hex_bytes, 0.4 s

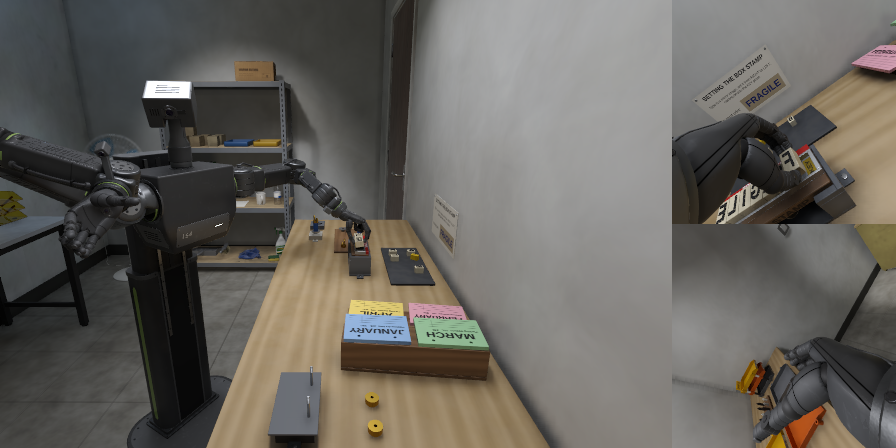R -350 158 538, 77 -2 -64, -59 38 -72, 81, tips 13 -10 103, 18 89 104, 3 90 105, -11 90 102, -24 88 86. L 83 443 1243, 17 97 -16, -99 17 0, 26, tips 13 -20 104, 20 -58 105, 5 -59 105, -8 -36 47, -18 -35 43. Base. Camera 566, 0 29 96, 100 0 0

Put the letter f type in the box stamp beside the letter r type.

8008008008008008000008008008008008008008008008008008008008008008007D881C8517F97F37F8DC0800800800800800800800800800800800800800800800800800800
